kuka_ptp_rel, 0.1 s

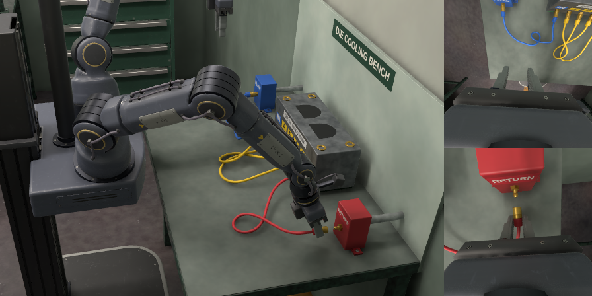R joints 28 51 7 83 -38 23 4, 585 -384 56, 35 0 -94, -1 -100 0, 18. L joints 7 20 8 82 -23 78 5, 484 298 347, 0 0 -100, 0 -100 0, 40. Torso joints 529. Base. Camera 42 -1366 1034, 22 80 -56, 97 -25 3

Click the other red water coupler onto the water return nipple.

R: PTP_REL {A1 0.05, A2 0.64, A3 0.52, A4 -1.32, A5 0.26, A6 0.82, A7 -0.43}
R: GRIP(9.7)
